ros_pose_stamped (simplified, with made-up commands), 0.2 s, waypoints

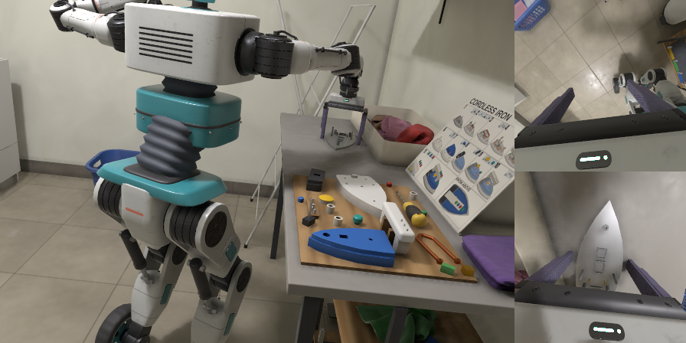R 637 -276 13, 0 0 -100, -19 98 0, 128. L 300 356 212, 0 0 -100, 0 -100 0, 128. Base. Camera -909 -707 451, 84 42 -36, 48 -87 10
right_pose: {position: {x: 0.6374, y: -0.2765, z: 0.0134}, orientation: {x: 0.094, y: -0.996, z: 0.000, w: 0.001}}
right_gripper: {position: 0.1280}
left_pose: {position: {x: 0.3004, y: 0.3555, z: 0.2120}, orientation: {x: 1.000, y: 0.000, z: 0.000, w: 0.000}}
left_gripper: {position: 0.1280}
base: {forward: 0.0000, left: 0.0000, turn_left: 0.000}

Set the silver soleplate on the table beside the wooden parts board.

right_pose: {position: {x: 0.6375, y: -0.2764, z: 0.0137}, orientation: {x: 0.094, y: -0.996, z: 0.000, w: 0.000}}
right_gripper: {position: 0.0880}
left_pose: {position: {x: 0.3003, y: 0.3556, z: 0.2120}, orientation: {x: 1.000, y: 0.000, z: 0.000, w: 0.000}}
